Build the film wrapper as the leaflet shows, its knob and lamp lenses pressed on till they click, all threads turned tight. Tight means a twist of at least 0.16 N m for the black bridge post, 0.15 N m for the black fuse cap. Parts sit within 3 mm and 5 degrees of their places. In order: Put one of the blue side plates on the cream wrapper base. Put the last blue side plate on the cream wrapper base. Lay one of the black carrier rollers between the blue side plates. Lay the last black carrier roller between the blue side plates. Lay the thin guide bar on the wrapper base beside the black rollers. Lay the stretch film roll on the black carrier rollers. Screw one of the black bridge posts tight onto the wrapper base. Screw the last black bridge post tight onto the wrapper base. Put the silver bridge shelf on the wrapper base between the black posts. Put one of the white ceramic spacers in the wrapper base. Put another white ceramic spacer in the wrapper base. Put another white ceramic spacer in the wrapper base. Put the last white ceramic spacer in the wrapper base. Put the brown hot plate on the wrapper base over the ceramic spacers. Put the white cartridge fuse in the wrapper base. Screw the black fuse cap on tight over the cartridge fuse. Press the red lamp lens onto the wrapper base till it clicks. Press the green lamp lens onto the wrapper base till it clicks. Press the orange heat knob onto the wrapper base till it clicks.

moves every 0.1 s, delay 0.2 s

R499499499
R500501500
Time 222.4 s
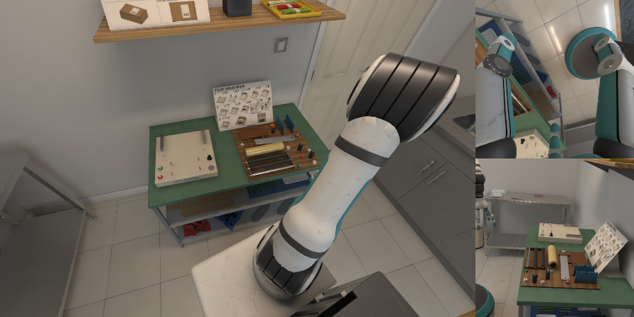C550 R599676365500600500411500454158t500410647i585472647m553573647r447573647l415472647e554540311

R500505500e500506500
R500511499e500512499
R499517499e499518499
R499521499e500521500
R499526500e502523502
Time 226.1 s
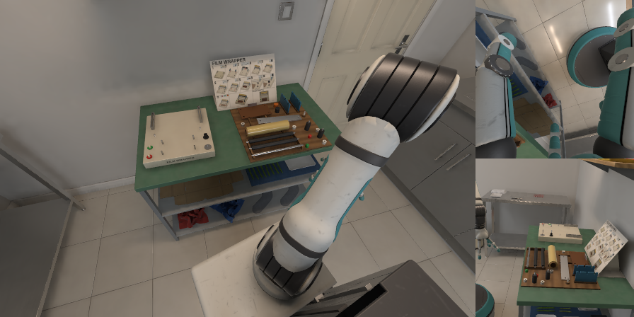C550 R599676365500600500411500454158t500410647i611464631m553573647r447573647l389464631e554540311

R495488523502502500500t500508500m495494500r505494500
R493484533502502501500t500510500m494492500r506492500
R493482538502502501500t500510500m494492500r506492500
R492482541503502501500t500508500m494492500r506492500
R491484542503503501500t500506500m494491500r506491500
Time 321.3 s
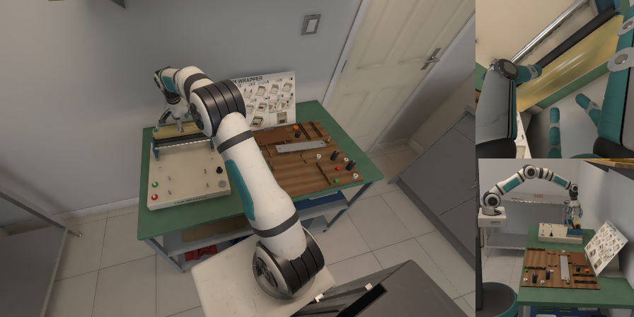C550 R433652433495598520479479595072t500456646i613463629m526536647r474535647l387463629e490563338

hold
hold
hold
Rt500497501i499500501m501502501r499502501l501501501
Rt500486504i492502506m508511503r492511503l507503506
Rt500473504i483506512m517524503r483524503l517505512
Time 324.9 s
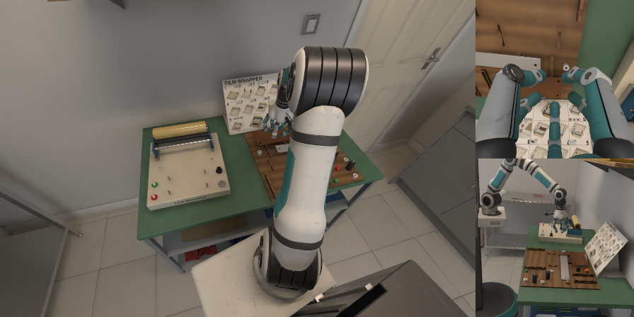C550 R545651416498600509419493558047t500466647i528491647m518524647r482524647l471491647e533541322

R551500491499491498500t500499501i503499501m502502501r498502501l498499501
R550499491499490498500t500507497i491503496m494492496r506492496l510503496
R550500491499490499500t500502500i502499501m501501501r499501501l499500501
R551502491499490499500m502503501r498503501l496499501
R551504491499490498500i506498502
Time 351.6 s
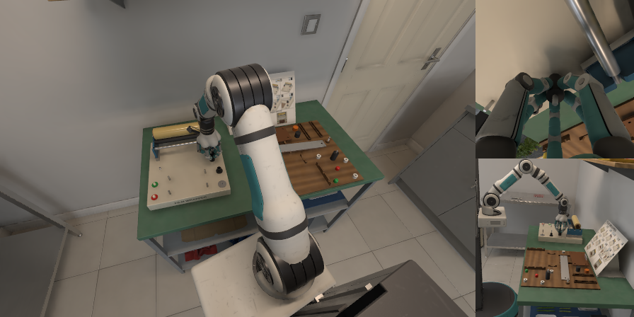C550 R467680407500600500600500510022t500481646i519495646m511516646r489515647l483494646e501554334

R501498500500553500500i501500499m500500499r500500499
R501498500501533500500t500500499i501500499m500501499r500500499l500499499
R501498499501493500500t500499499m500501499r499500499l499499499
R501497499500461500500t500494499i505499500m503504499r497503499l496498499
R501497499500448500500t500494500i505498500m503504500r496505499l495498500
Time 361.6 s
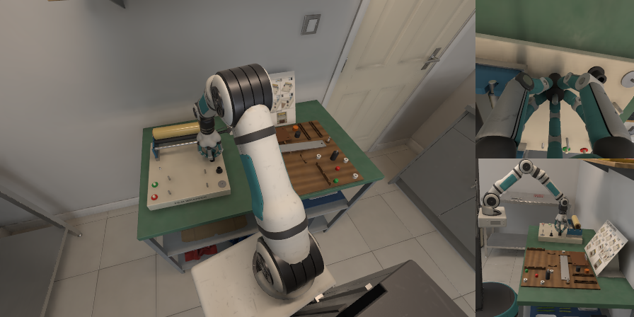C550 R467679407500600500442500419022t500481646i519494646m512516646r489515647l482494646e501554334

R501499499500553500500t500513493i483505491m490487491r510485490l518506490
R501499499500554500500t500515492i481506489m489485489r512483488l520506488
R501499499500554500500i480506488r512482487l521507487
R500499499500553500500m488484489
R500498499500553500500l521506488
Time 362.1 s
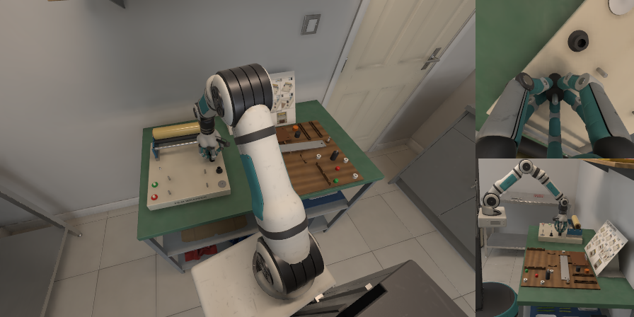C550 R467680407500600500400500503022t500481646i519494646m512516646r489515646l482494646e502554334

R500498499500554500500
R500498499500554500500
R501498499500554500500
R501498499500553500500
R500498499500553500500
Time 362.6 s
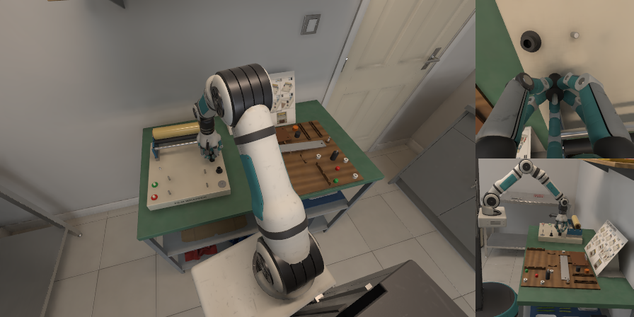C550 R467680407500600500447500585022t500481646i518494646m511516646r489515646l482494647e501554334

R500498499500546500500
R500498500500535500500
R500498500501527501500
R500498500501525501500
R500498500500525500500
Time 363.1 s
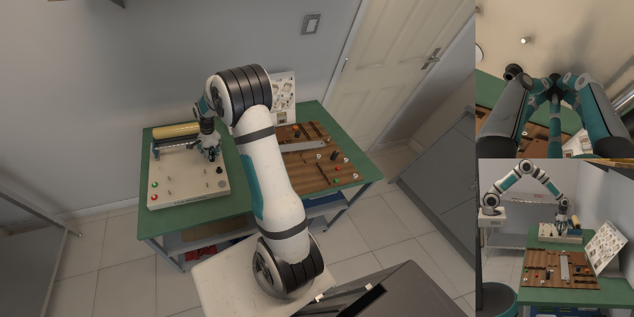C550 R467680407501600499524500597022t500481646i518494646m512515646r490516646l482495647e501554334

R500498500500525500500i481509489r509480488l521503488
R500498500501525500500i481510488m485486488l521501488
R500498500501525500500i482511488m483487488r507479487l522499488
R500498500500521500500
R500498500500515500500i482513488m482489488r506478487l523498488
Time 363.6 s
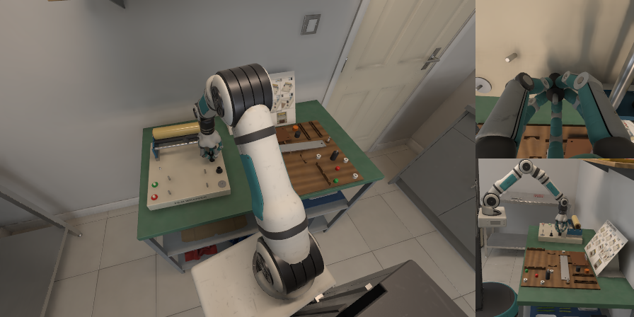C550 R467680407500600500564500577022t500481646i518491646m515513646r492517646l482497646e501554334

R500498500500511501500i483515488m481489488r504477488l523496488
R500498500501509501500i483516488m480490489r503477488l523494488
R500498500501509500500i484517488r502476488l523492488
R501499499500498500500i484518488m478492489r501475488l524491488
Rt500515491i485519488m478492488r500475487l524490487
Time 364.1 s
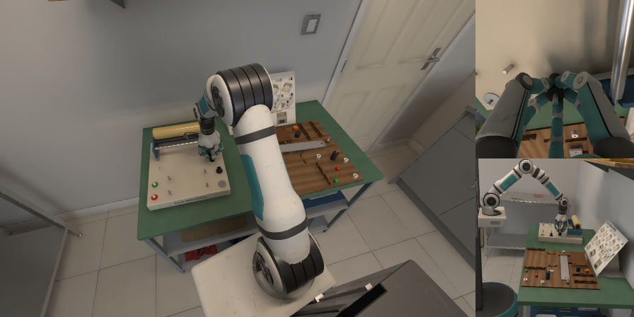C550 R467680406500600500580500560022t500481646i517490646m516512646r494518646l482499646e501554334

hold
R501499499i486520488m478492488r500474487l525490487
hold
Rt500510495i489512493m486493493r502482492l517496492
Rt500502499i498503499m496499499r500496499l504499499
Rt500499500i501500500m500501500r500501500l499500500
Rm500501500r499500500
Rt500499499r499500499
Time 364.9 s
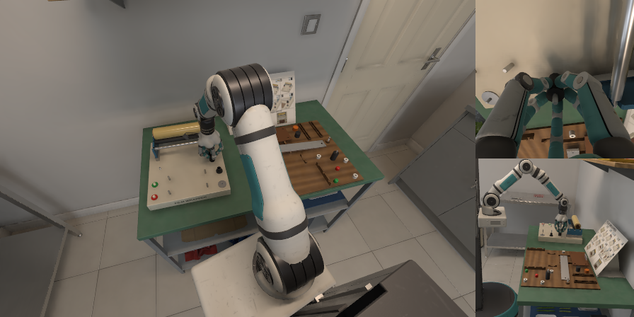C550 R467680406500600500577500564024t500480647i518490646m516513646r493519647l481498647e502554334

Ri501500499m500501499r499500499l500499499
Rt500496500i503500500m501503500r497502500l497498500
Rt500495501i507500500m501507500r493503500l493495500
Ri506501500m500507500l494495500
Ri504502500m499505500r495501500l497496500
Rt500499500i501502501m499502501
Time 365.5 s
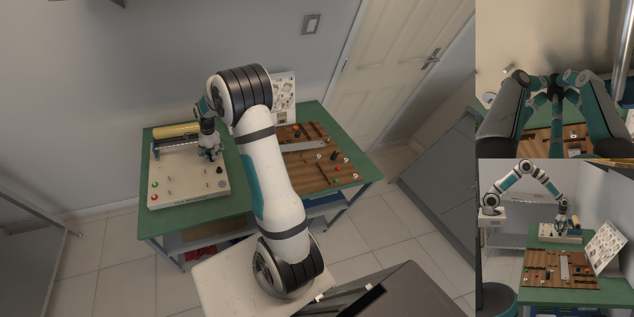C550 R467680406500600500578500563032t500476646i521490646m517517646r490521646l478496646e502554334

Rm499500501
hold
Rr500499500
hold
R501495500
R501484500
R503473500500499500500
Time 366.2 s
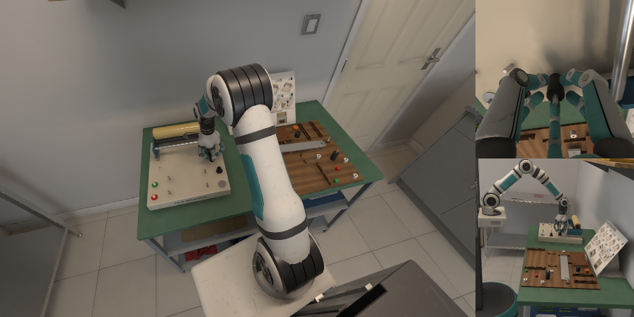C550 R467680406500600500578500563037t500474647i525492647m516521647r485521646l475492646e502554334

R510469500500496500500
R519474500500493500500t500498500i502499500m501502500r498502500l498499500
R530486501500488500500t500497500i503499500
R539496502500483500500m501502500
R543499503500481500500
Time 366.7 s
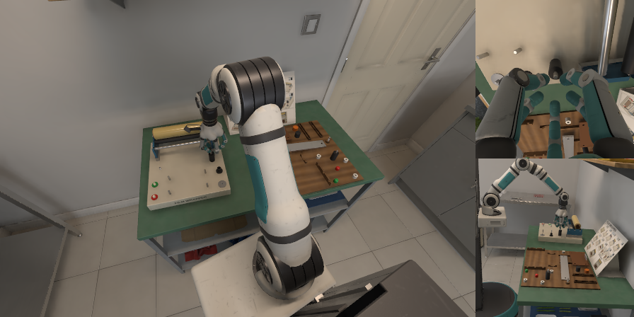C550 R473667407500600500573500568038t500473647i526491647m516522647r484522646l474492646e505548329

R543499502500481500500
R543499502500481500500
R543499502500482500500
R542499503500482500500
R542500502500481500500
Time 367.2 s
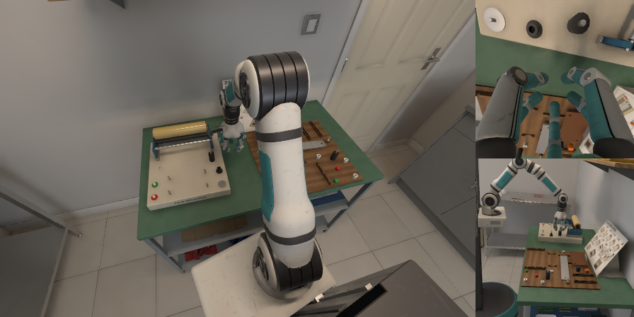C550 R495667408499600500545500589042t500471647i528491647m517523647r483523646l473491646e514545328

R542500502500481499500
R542499502500481499500
R542499502500482500500
R543499502500482500500
R543499502500481500500
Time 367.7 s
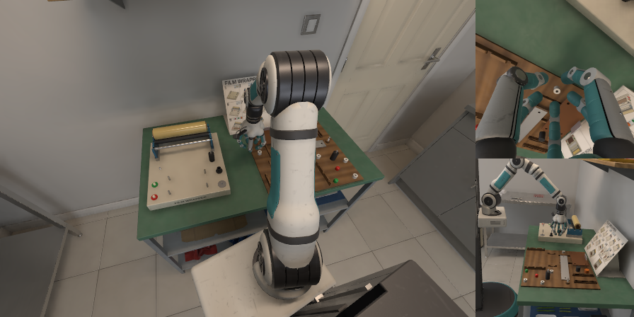C550 R517667410500600500512500599042t500471647i528491647m517523647r483523646l473491646e523544328

R542499502500481499500
R541500502500482499500
R541500502501482500500
R542499501501481500500
R542498501500481500500
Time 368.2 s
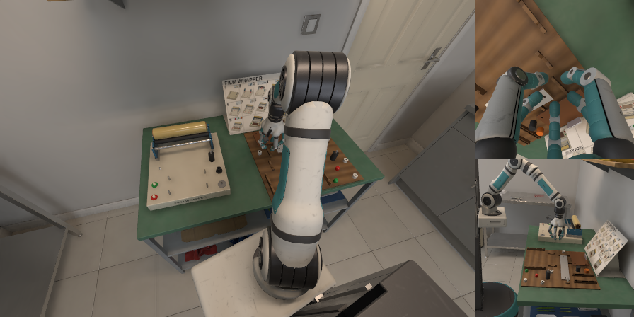C550 R539667411500600499478501598042t500471647i528491647m517523647r483523646l473491646e531545329

R542499502500481499500
R541500502500481499500
R541500502500482500500
R541499502500482500500
R542500502501481500500
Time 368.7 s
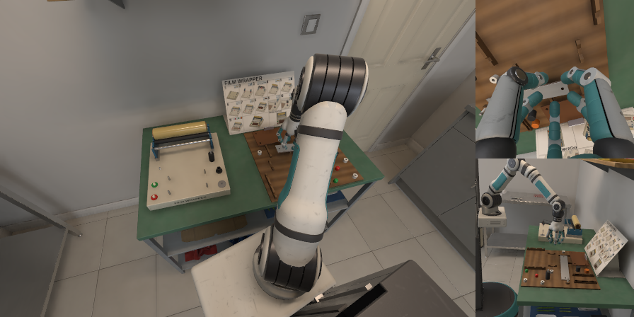C550 R561667413500600499446500584042t500471647i528491647m517523647r483523646l473491646e540548331

R541501501501481499500
R541503501500482499500
R540504502500482500500
R540505502500481500500
R540506501501481500500
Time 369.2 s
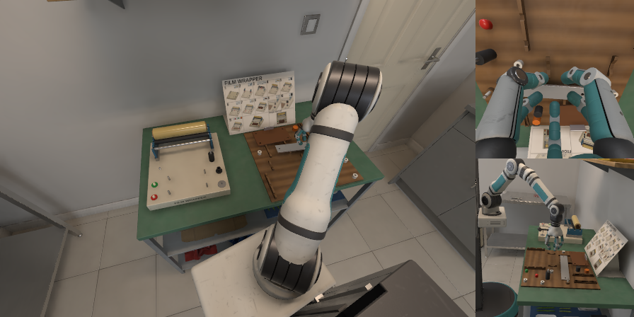C550 R583669414500600499421500561042t500471647i528491647m517523647r483523646l473491646e549552334

R540507501501482499500
R540509501501482499500
R539510501500481500500
R538511501500481500500
R537512501501482499500
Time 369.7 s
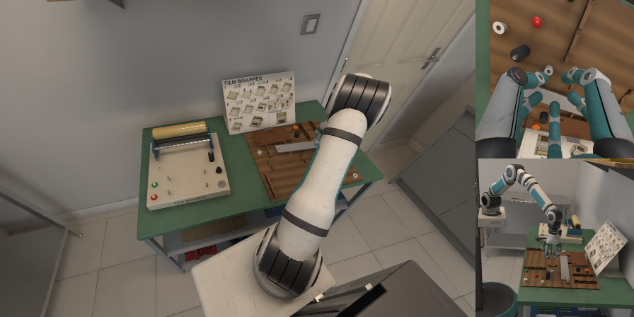C550 R605673416499600500405500530042t500471647i528491647m517523647r483523646l473491646e560561338

R534511501501484499500
R528508501501487500500
R519505500500491500500
R509502499500495499500
hold
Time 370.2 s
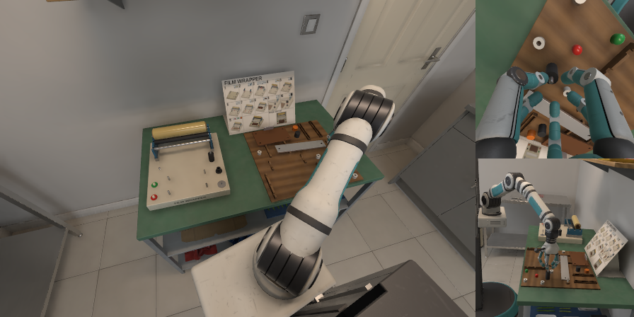C550 R622679417499600500400499501042t500471647i528491647m517523647r483523646l473491646e569572341

hold
hold
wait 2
R498499498
hold
R498498499
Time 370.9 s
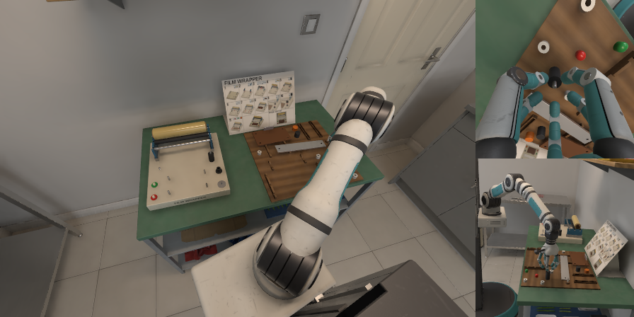C550 R624680417500600499400500499042t500471647i528491647m517523647r483523646l473491646e571574342

hold
hold
R500506500
R500514500
R499518500
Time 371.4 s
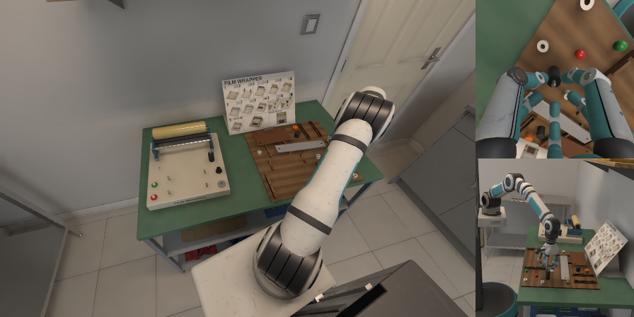C550 R623679417500600500400500499042t500471647i528491647m517523647r483523646l473491646e570573342

R499517500501500500500
R499516499
R500514498
R500508499
hold
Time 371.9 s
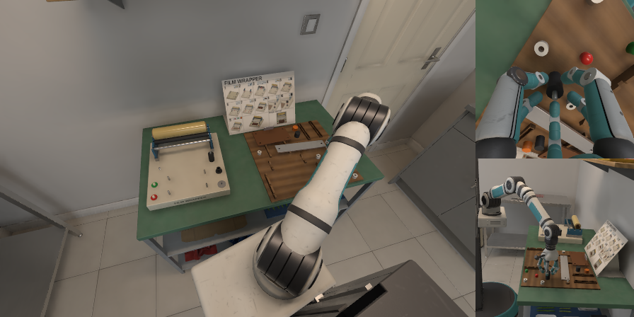C550 R623689417500600500400500499042t500471647i528491647m517523647r483523646l473491646e572578344

hold
Rt500502500i498501500m499498500r501499500l501500500
Rt500505500i495502500m497496500r503497500l504501500
Rt500505500i495502500
Rt500505500i494502500m496496500r503496500l504501500
Rt500505500i494502500m496496500r502496500l505501500
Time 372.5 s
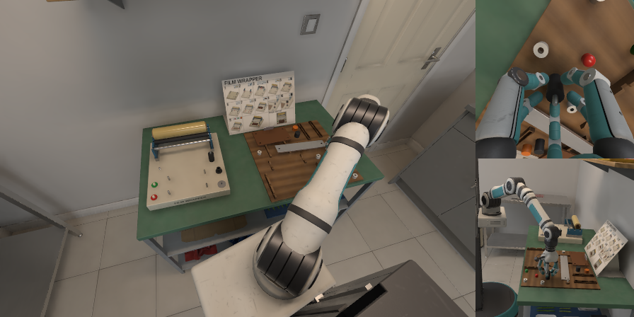C550 R623691417500600500400500499038t500473647i526491647m516522647r484522646l474492646e572579344

Rt500505500i494502500m497495500r502496500l505501500
Rt500505500i494502500m497495500r503496500l505502500
Rt500501499i499500499m499499499r503496500l505502500
Rt500502499i496501498m498497498r501499499l502501499
Rt500508496i488504494m493490494r505493495l509503495
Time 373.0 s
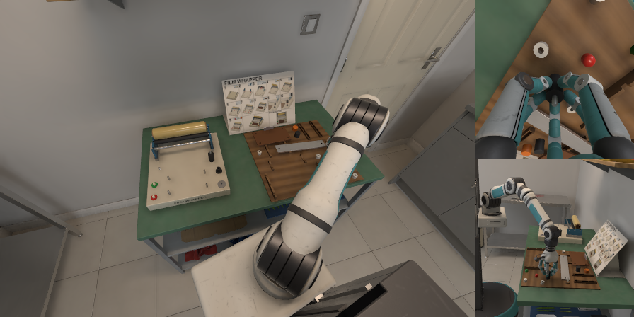C550 R623690417500600500400500499025t500480647i519494648m512517648r487517647l480493647e572579344

Rt500513494i482506490m490485491r509488492l514505491
Rr509488492
Ri484505491l514504492
hold
hold
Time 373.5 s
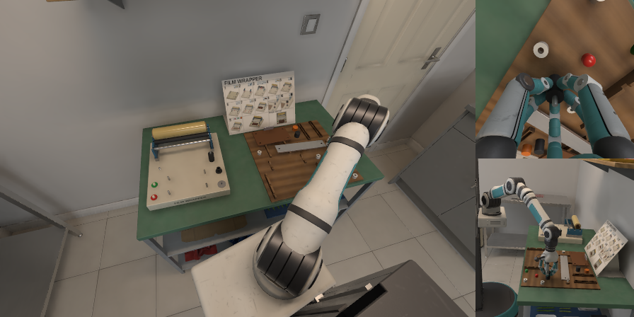C550 R623691417500600500400500499023t500481647i518494647m511516647r488516646l482494646e572579344

R499485498
R497472498500499500500
R487465498500496500500i483505490m490485490r509488492l515504492
R475467496500493500500i484505491m491486491l514504492
R463469495500489500500
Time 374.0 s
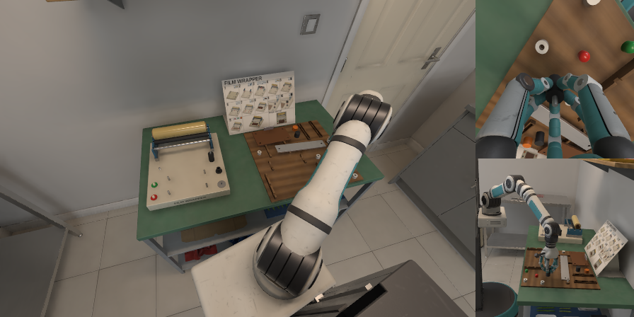C550 R622683417500600500400500497023t500481647i518494647m511516647r488516646l482494646e571576343

R455472494500486500500r509489493
R451474494500485500500t500512493i482506489m490484490r510487491l516505491
R450475493500486500500t500514493i480506488m489482489r511485490l517505490
R449478493499486501500t500515492i478507487m488481487r512484489l519506489
R448482493499485501500l519506488
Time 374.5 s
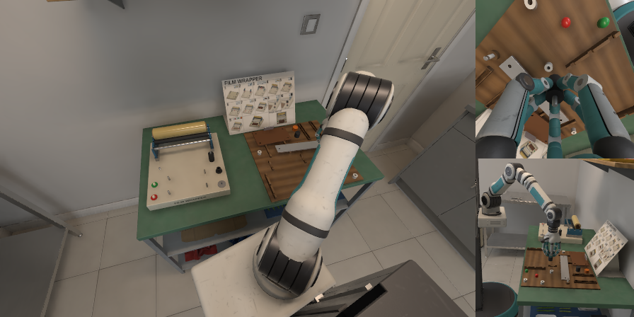C550 R601669415501600501403501475022t500482646i518494647m511516647r488516646l482494646e559559336

R447487493500485501500
R446490493500485500500t500513493i481506489m490483489r511487490l516505490
R445494493500485500500t500511494i483505491m491485491r509488492l514504492
R445497493500485501500t500510495i484505492m492486492r509489493l513504493
R445499492500486501500t500511494i483505490m491485491r509488492l514504492
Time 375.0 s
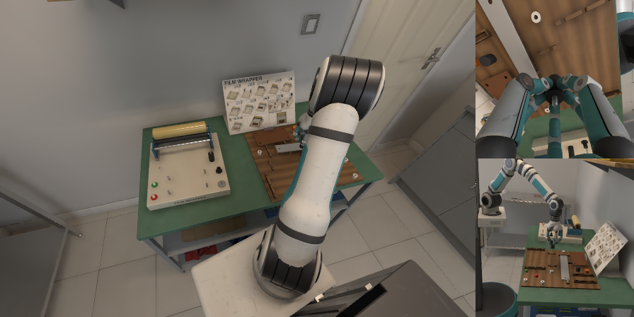C550 R573661412501600500414501450022t500482646i518494647m511516647r488516646l482494646e545548329

R446499493500486501500
R446499493500486500500i484505491r509489493l513504493
R445499493500485500500t500512494i482506490m490484490r510488492l515505492
R445498493500485501500t500511495i484505491m491486492r509489493l513504493
R446499492500486501500
